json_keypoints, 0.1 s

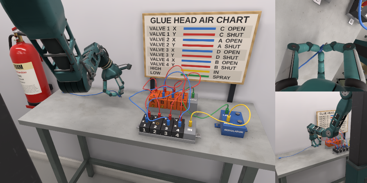R 508 76 77, -13 -31 -94, -99 5 11, 11, tips 0 -13 136, 12 7 136, -12 7 136. Base. Camera -189 -326 534, 80 35 -48, 37 -93 -5
{"arm": {"points": [523.2, 112.6, 189.8, 523.7, 75.1, 74.8, 492.6, 76.7, 78.4], "thumb": [0.0, -13.2, 136.4], "index": [12.4, 7.2, 135.8], "middle": [-12.4, 7.1, 136.5]}, "base": [0.0, 0.0, 0.000]}

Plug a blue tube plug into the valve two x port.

{"arm": {"points": [492.2, 81.3, 239.4, 498.7, 55.5, 122.0, 479.2, 59.7, 121.7], "thumb": [0.0, -8.8, 133.2], "index": [10.7, 6.6, 135.1], "middle": [-5.9, 1.6, 131.0]}}
